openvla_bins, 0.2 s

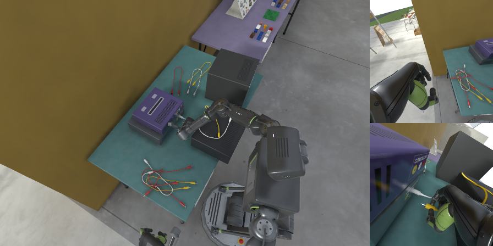R 12 9 1577, -9 17 98, 52 -83 19, 0, tips 17 35 106, 20 56 108, 6 45 62, -10 43 56, -22 41 51. L -114 428 873, 11 12 99, 96 23 -14, 10, tips 17 -29 107, 17 -65 108, 6 -43 75, -10 -41 66, -22 -39 59. Base. Camera 1391, 0 -51 -86

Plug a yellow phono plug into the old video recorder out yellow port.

116 123 131 129 128 128 0 128 128 128 128 128 128 128 128 128 128 128 128 128 128 128 128 128 128 128 128 128 27 128 128 128 128 128 128 128 128 128 128 128 128 128 128 128 128 128 128
